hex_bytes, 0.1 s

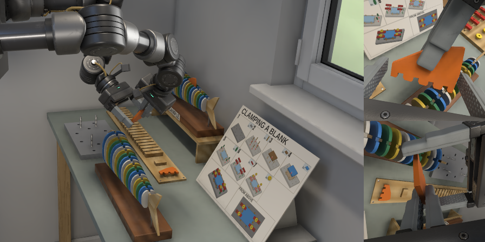R -79 555 1461, -37 79 49, -73 -57 37, 6. L -94 578 1468, 73 58 -37, -45 0 -89, 98. Base. Camera 835, 2 37 93, 100 -7 0

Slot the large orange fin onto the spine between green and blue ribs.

800800800800800800FFF8008008008008008000DF800800800
